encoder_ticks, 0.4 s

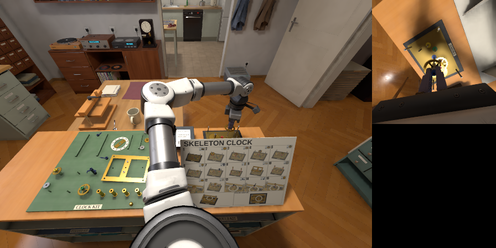R joints -17 102 101 87 77 79 38, 754 -246 136, -1 -1 -100, -96 27 0, 11. Torso joints 668. Base. Camera 251 -2 661, 70 -2 -71, -3 -100 0
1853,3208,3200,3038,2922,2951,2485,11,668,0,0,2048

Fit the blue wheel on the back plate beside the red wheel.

1856,3197,3211,3037,2932,2940,2483,0,668,0,0,2048
